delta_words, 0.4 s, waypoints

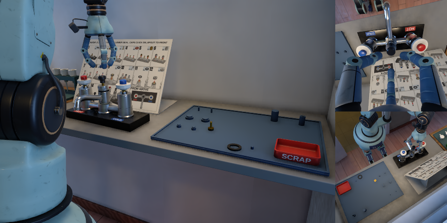R -221 108 831, 0 100 0, -40 0 92, 47, tips 0 -31 147, 27 15 146, -27 15 146. Base. Camera 308, -1 32 95, 100 2 0

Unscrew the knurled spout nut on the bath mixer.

R left 3 down 45 near 5 cw 26 open 1t500500500i501500500m499500500 B500500500
